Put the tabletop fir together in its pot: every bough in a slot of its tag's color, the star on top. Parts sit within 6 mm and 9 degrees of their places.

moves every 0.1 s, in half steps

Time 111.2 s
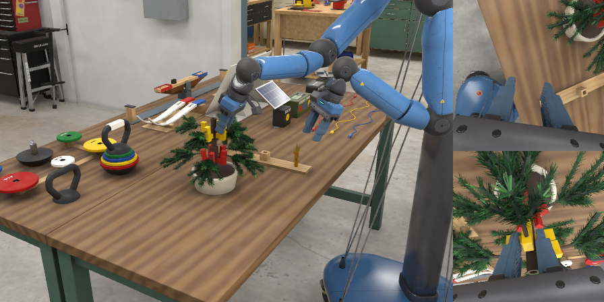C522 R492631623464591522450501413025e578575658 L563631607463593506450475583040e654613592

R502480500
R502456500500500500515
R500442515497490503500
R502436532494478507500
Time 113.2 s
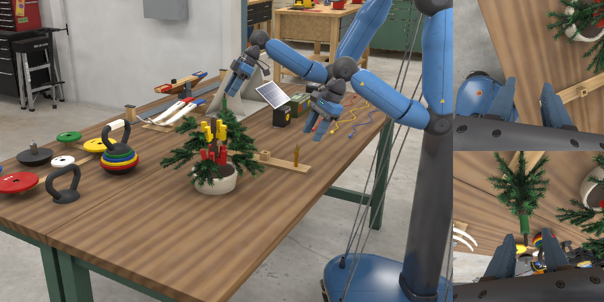C522 R498622700449585486526500403040e600606704 L563631607463593506450475583040e654613592

hold
R500498500500500500500
hold
hold
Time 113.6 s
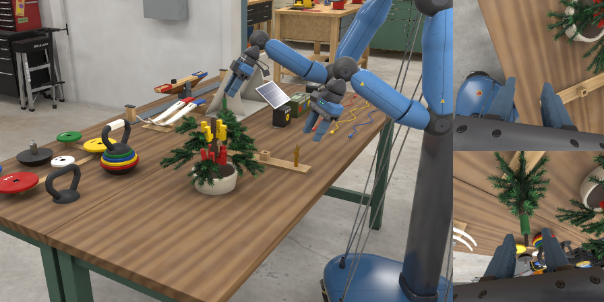C522 R498622700449585486526500403040e600606704 L563631607463593506450475583040e654613592

hold
R496514501
R491528502
R487536501
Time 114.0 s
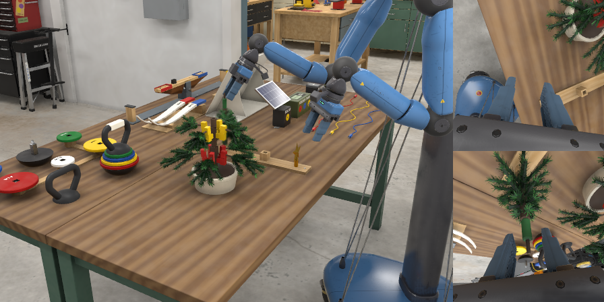C522 R497625700449585486526500403040e601606704 L563631607463593506450475583040e654613592

R485536500500500500487
R486530498
R486522497500500500460
R492512498
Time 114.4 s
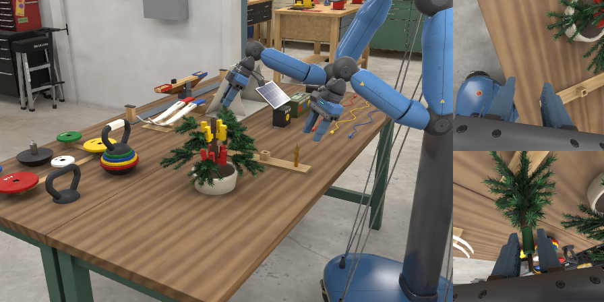C522 R494632700449585486526500403027e600606704 L563631607463593506450475583040e654613592

hold
hold
hold
R500496500
R500488500
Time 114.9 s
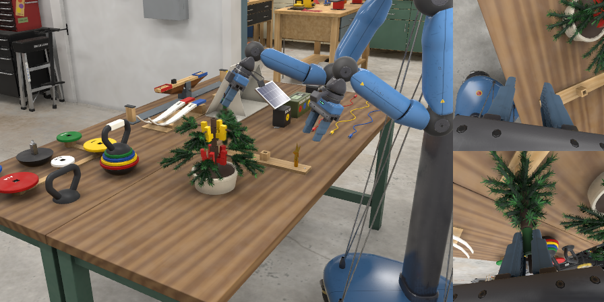C522 R493633700449585486526500403015e600606704 L563631607463593506450475583040e654613592

R500464500
R499440498
R487414493504500499500
R475398485507502498500
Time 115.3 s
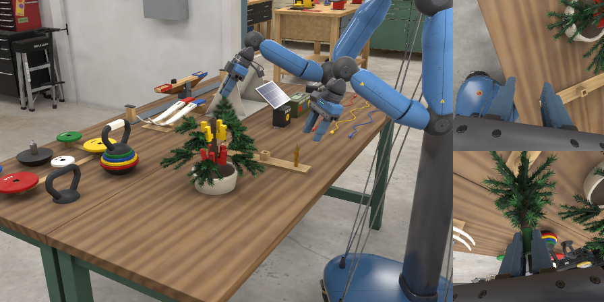C522 R492620699449585487526501403015e595603704 L563631607463593506450475583040e654613592

R461392474508502500500
R453394459509502504500
R452398446507502504500
R457402435505500503500
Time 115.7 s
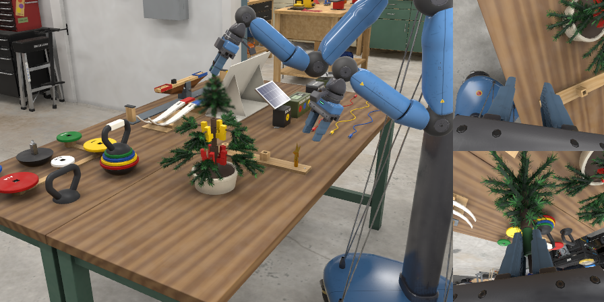C522 R483597690448585494524507403015e579592698 L563631607463593506450475583040e654613592

R468408422501500504500
R480416410497500503500
R492426401494498500500
R503436393492496498500
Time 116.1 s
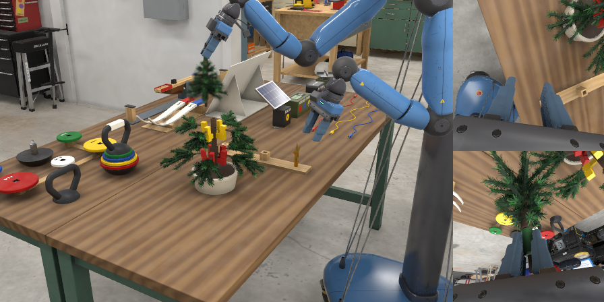C522 R478578671447584492524506403015e568580688 L563631607463593506450475583040e654613592

R510448387492496498500
R516456382492498498500
R519466379494498499500
R522476382496498501500
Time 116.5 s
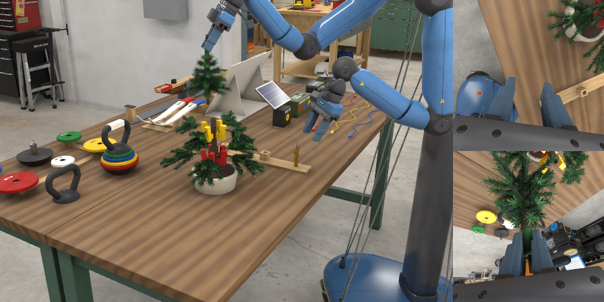C522 R480568645449585487526501404015e566571674 L563631607463593506450475583040e654613592

R523492394
R520506414
R512518452
R503526486
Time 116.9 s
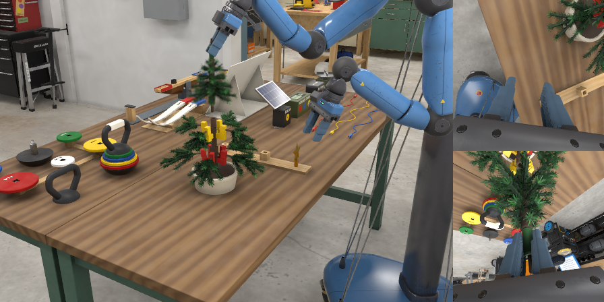C522 R484569626448584486527500404015e569570664 L563631607463593506450475583040e654613592

R500520502
hold
R500498502500500498500
R502498500
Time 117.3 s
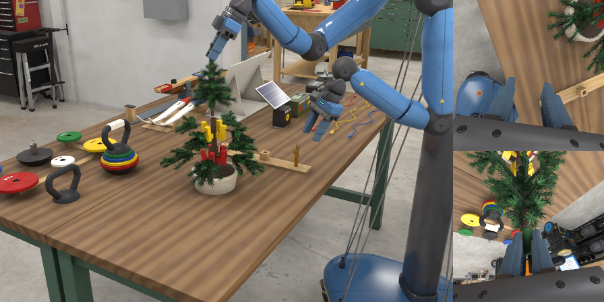C522 R484572626449585486527500404015e570571665 L563631607463593506450475583040e654613592

hold
hold
hold
hold
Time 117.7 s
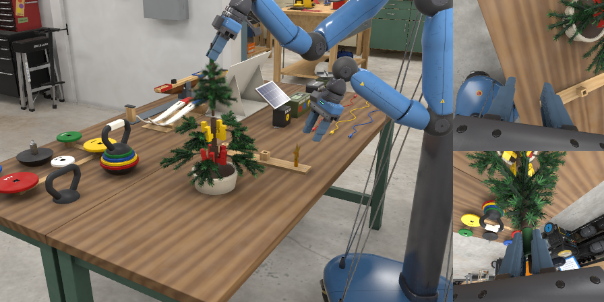C522 R484572626449585486527500404015e570571665 L563631607463593506450475583040e654613592

hold
R500498502
hold
hold
R502498500
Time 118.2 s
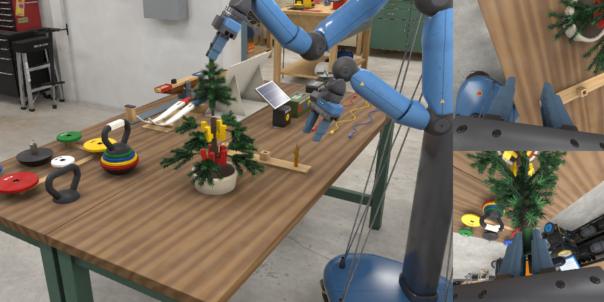C522 R484572626449585486527500404015e570571665 L563631607463593506450475583040e654613592

hold
R502502500
R502506500
R500508500
R500510500
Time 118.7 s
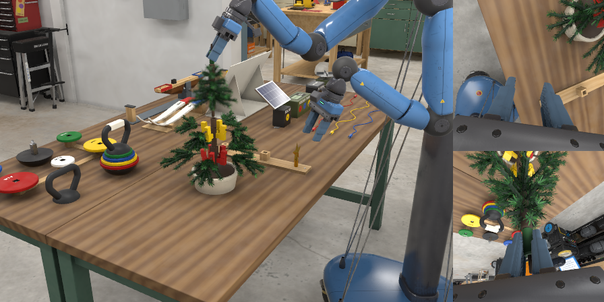C522 R484573626449585486527500404015e570571665 L563631607463593506450475583040e654613592

R502510500
R502510500
R500510500
R500508500
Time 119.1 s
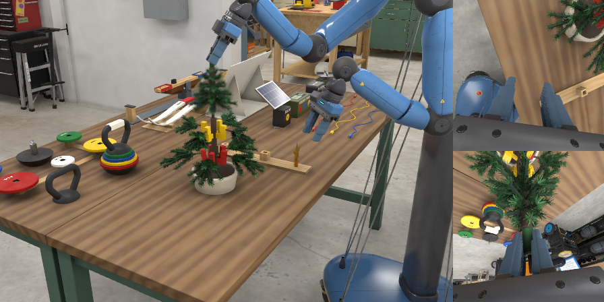C522 R484575626449585486527500404015e571573666 L563631607463593506450475583040e654613592

R502508500
R502508500
R500508500
R500510500
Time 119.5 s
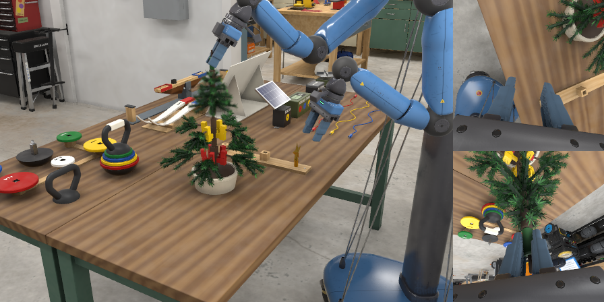C522 R484577626449585486527500404015e572574666 L563631607463593506450475583040e654613592

R500510500
R502508500
R502508500
R500510500500500502500
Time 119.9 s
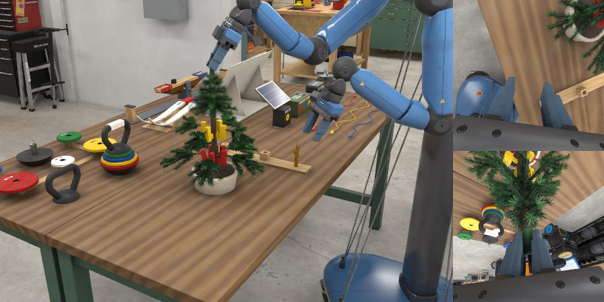C522 R484580626449585486527500404015e572575666 L563631607463593506450475583040e654613592

R500506500
R500504500
hold
hold
R498500500
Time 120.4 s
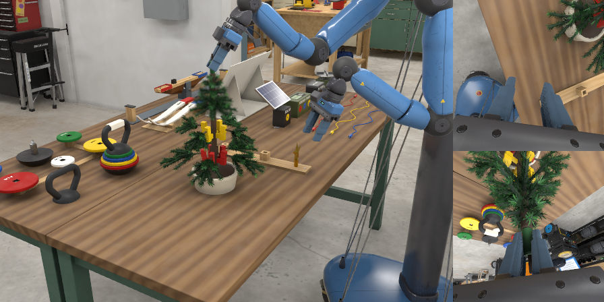C522 R485580626449585486527500404015e573576666 L563631607463593506450475583040e654613592

hold
hold
hold
R500500500500500500525
hold
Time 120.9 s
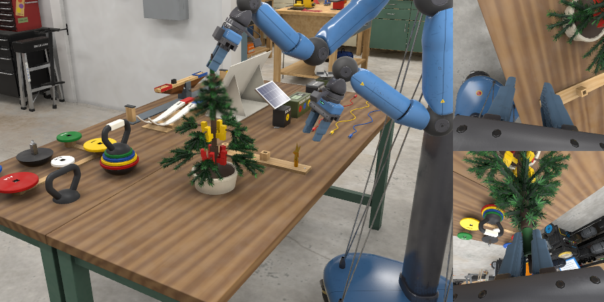C522 R485580626449585486527500404016e573575666 L563631607463593506450475583040e654613592

hold
hold
hold
R510486502
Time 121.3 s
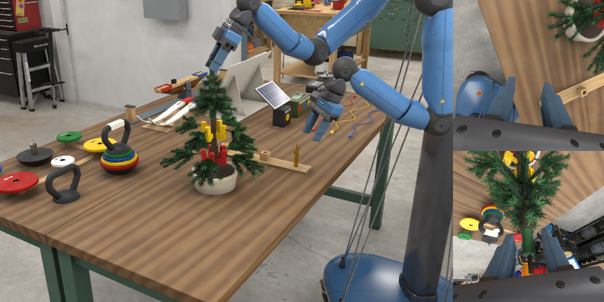C522 R485580626449585486527500404040e573575666 L563631607463593506450475583040e654613592

R523468506
R534462511500496498500
R544466513501490496500
R554504522503484495500
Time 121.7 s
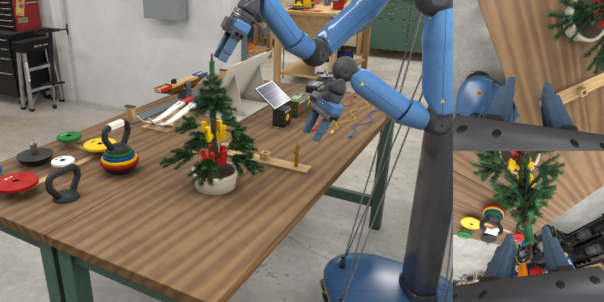C522 R493573629451585483532500405040e573576666 L563631607463593506450475583040e654613592

R566552533504480493500
R571580539504480493500
R573586539505480495500
R575588538505482495500
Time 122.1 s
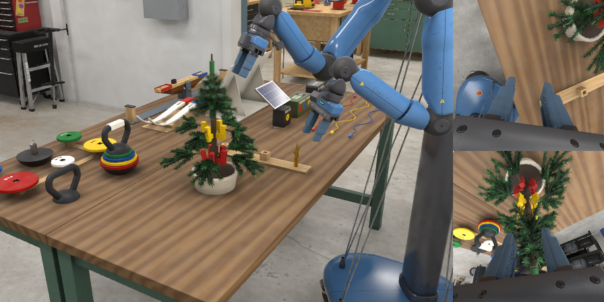C522 R507588636456588480545502410040e584591674 L563631607463593506450475583040e654613592

R573586537503482497500
R571586537503482497500
R573586537505482497500
R573584537504482499500
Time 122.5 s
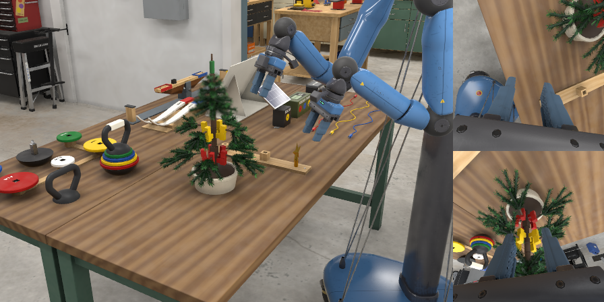C522 R525609645462589476558503419040e602605685 L563631607463593506450475583040e654613592

R573584537502480499500
R573584537500480498500
R573582539500480498500
R573582537500480498500
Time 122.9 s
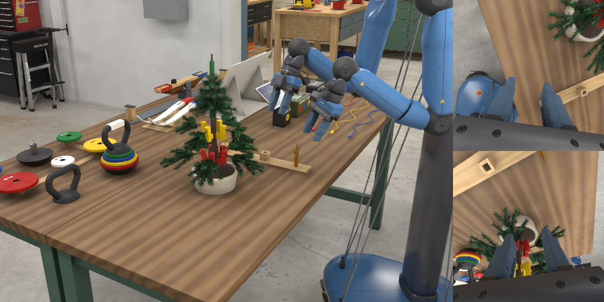C522 R539626653466590472569503427040e623613696 L563631607463593506450475583040e654613592

R573582537498480500500
R571582537493480502500
R569584536491480504500
R562578530488480505500
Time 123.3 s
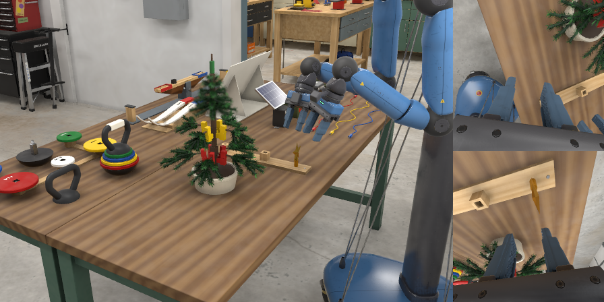C522 R557647662470587461580501441040e647614705 L563631607463593506450475583040e654613592

R552568524486480507500
R533552515486484507500
R519536507486490507500
R508518500
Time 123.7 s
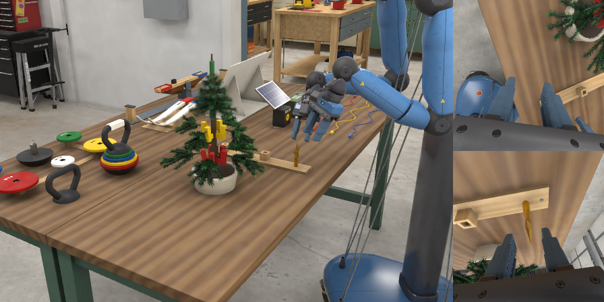C522 R564657665470581450586500449040e660612705 L563631607463593506450475583040e654613592

R502506500498498501500
hold
R500500500
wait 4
R500500498
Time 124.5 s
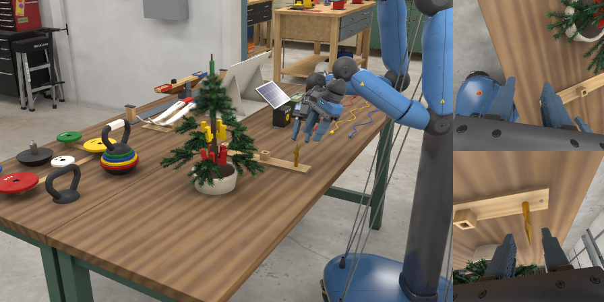C522 R564657665470581449586500450040e660612705 L563631607463593506450475583040e654613592

hold
hold
R494516490500502500500
R488532481
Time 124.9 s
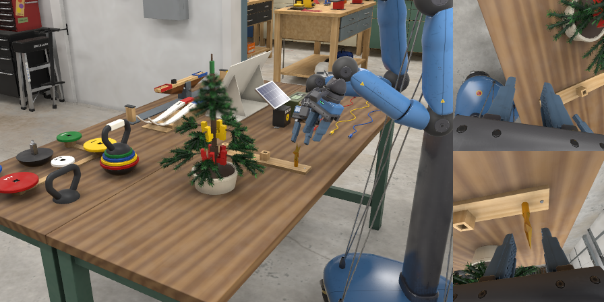C522 R563660663470581449586500449040e660612705 L563631607463593506450475583040e654613592

R486538476500502500500
R485540478502504500485
R487536480
R490528483500500500460
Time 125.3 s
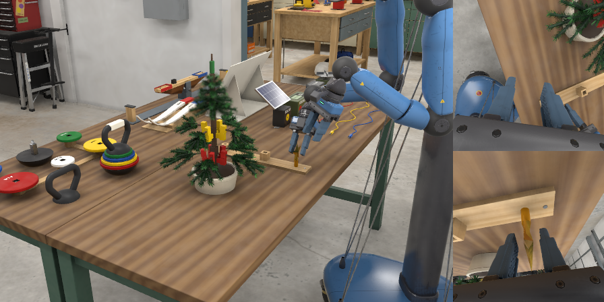C522 R560668659469581450585500447034e656613706 L563631607463593506450475583040e654613592

R494514490
R499504498
hold
hold
R500498500
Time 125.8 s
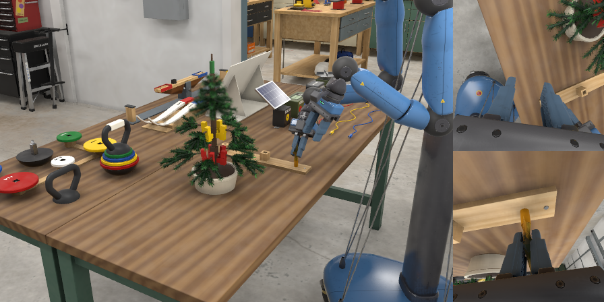C522 R559669657469581450585500448013e654613706 L563631607463593506450475583040e654613592

R500492500
R500468500
R498442500502500499500
R487420495509502496500
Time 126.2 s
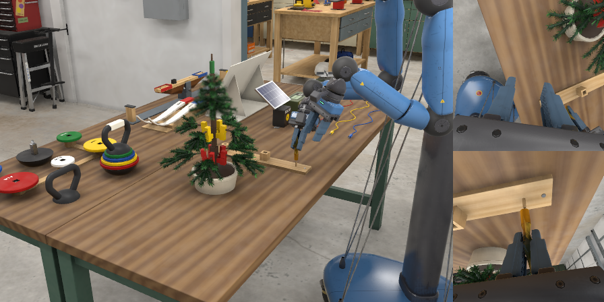C522 R559660657470582452585500447013e654613706 L563631607463593506450475583040e654613592

R474406487516502496500
R458402477516500496500
R446404470512500495500
R437406465507500496500
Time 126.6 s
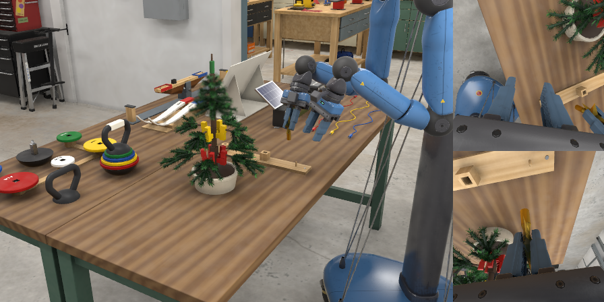C522 R549639652472588461585503447013e639614702 L563631607463593506450475583040e654613592

R433408462505500497500
R432410460
R432412460501500502500
R432412460499500504500
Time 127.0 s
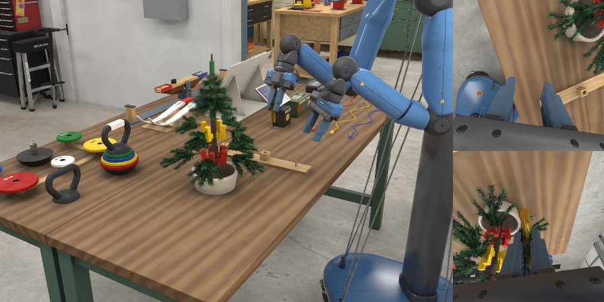C522 R534619643472588462585504447013e615611692 L563631607463593506450475583040e654613592

R434410460497500505500
R433406462494500507500
R435404463494500507500
R439402466492500506500
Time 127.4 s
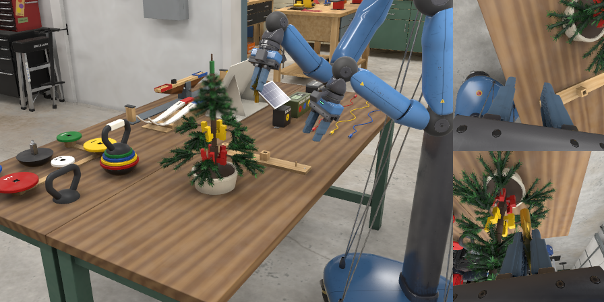C522 R519598635468585459584506447013e595601684 L563631607463593506450475583040e654613592

R442400469492498506500
R443398471492498506500
R445396473493500504500
R444396477491498502500
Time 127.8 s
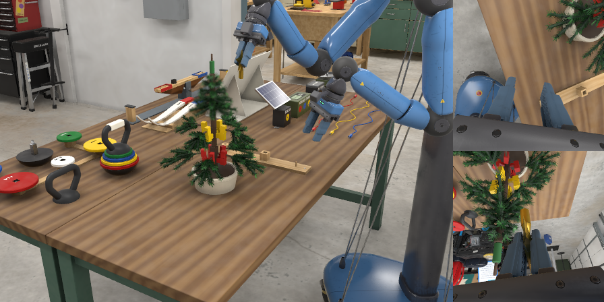C522 R506575628466582454585505447013e578587677 L563631607463593506450475583040e654613592

R443398479491498502500
R438400484492498500500
R433408487494496499500
R432434493497496495500
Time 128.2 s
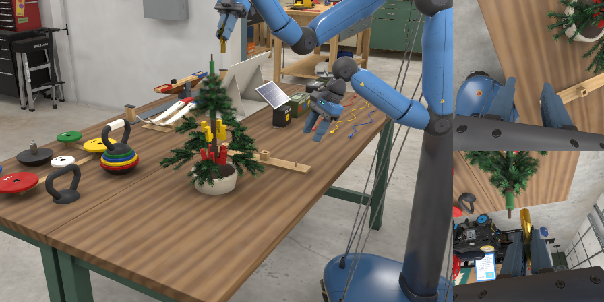C522 R492554625469580449586502450013e564567674 L563631607463593506450475583040e654613592

R435466498501498496500
R459498500500500498500
R487520501
R502518500
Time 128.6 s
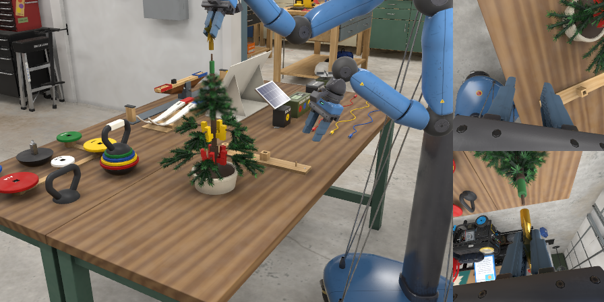C522 R484554625471581449587500450013e559558675 L563631607463593506450475583040e654613592

hold
hold
hold
hold
hold
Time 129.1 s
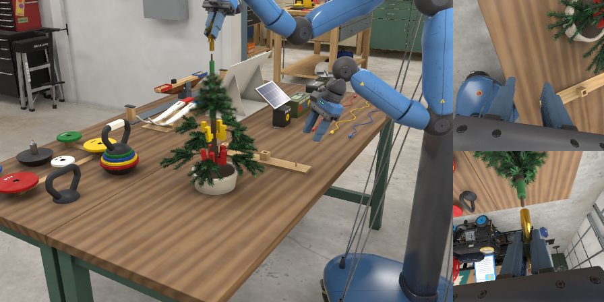C522 R485554625470581449587500450013e559559675 L563631607463593506450475583040e654613592

R498504501
R497508503500498498500
R499510504
R500508502
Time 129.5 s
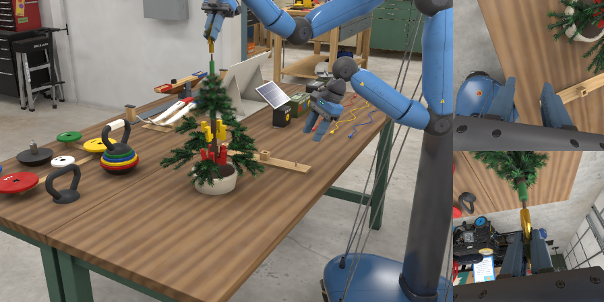C522 R484556625472581449587499451013e559559675 L563631607463593506450475583040e654613592

R500510500
R502508499
R502508499
R500508500
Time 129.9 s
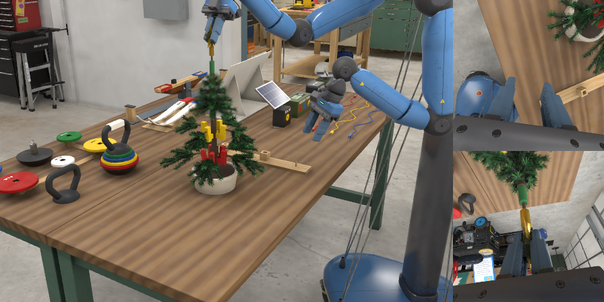C522 R484558625471581449587500451013e560561675 L563631607463593506450475583040e654613592

R500510500
R500510500
R502508500
R502508500
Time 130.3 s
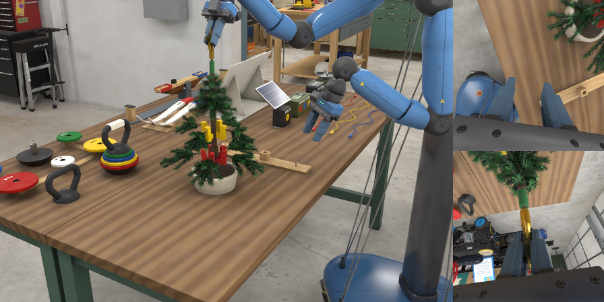C522 R484561625471581449587500451013e560562675 L563631607463593506450475583040e654613592

R500510500
R500510500
R500508500
R500508500
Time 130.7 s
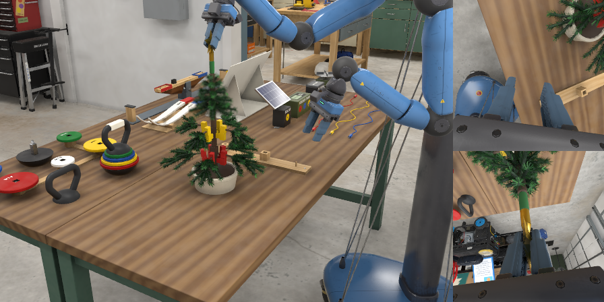C522 R484562625471581449587500451013e561564676 L563631607463593506450475583040e654613592

hold
hold
hold
R498500500500500500500
hold
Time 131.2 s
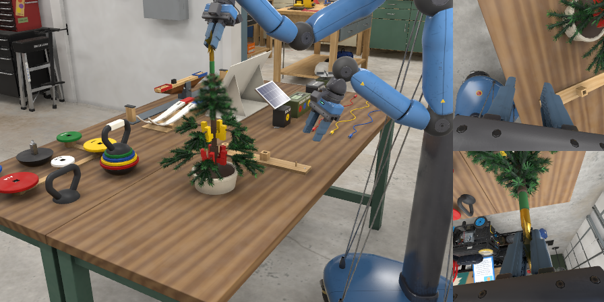C522 R484562625471581449587500451013e561564676 L563631607463593506450475583040e654613592

hold
hold
hold
R500500500500500500527
hold
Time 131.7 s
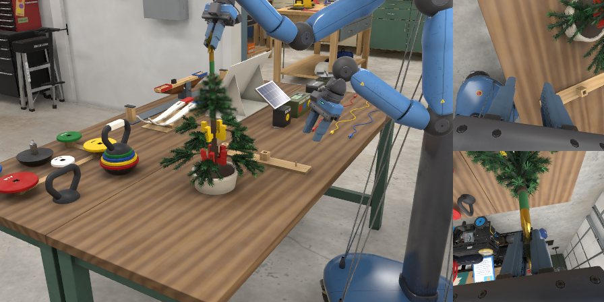C522 R484562625471581449587500451013e561564676 L563631607463593506450475583040e654613592

hold
hold
hold
R502500500
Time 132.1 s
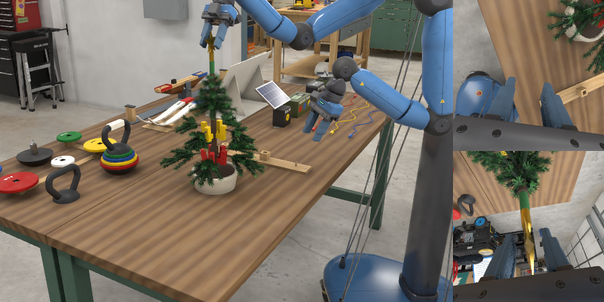C522 R484563625471581449587500451040e561564676 L563631607463593506450475583040e654613592

R503498503
R507484512
R512468524
R518454534
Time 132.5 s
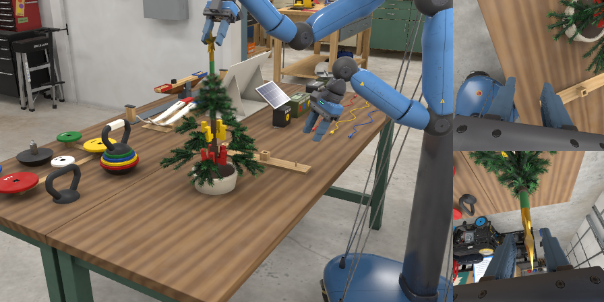C522 R486559628471581449587500451040e561564677 L563631607463593506450475583040e654613592

R525452541499500504500
R534488554498502514500
R543530567499502520500
R550552571497500518500
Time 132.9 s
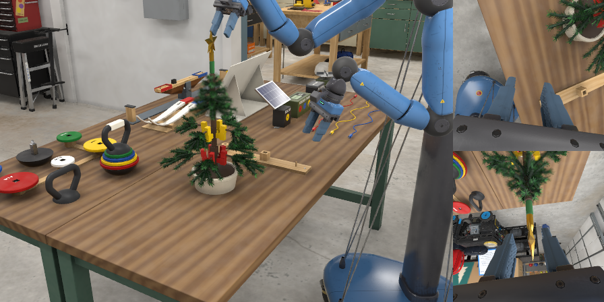C522 R493557639463577448586508450040e564573683 L563631607463593506450475583040e654613592

R555556568495498513500
R551550560492498508500
R543540548491498504500
R533528533493498502500
